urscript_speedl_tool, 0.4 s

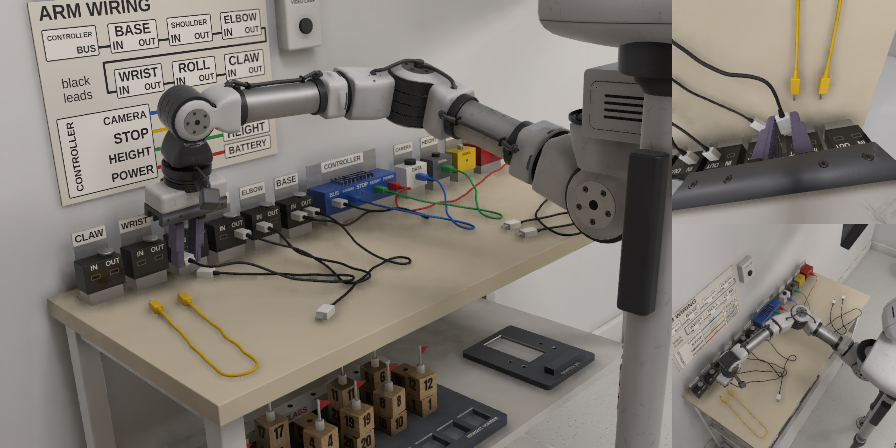R -247 397 1107, -15 97 17, -72 1 -69, 19. Base. Camera 460, -2 31 95, 100 6 0

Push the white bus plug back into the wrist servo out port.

speedl(in_tool([-0.060, 0.011, 0.040, 0.00, 0.00, 0.04]), a=5)
rq_move(255)
set_base([0.000, 0.000, 0.000])
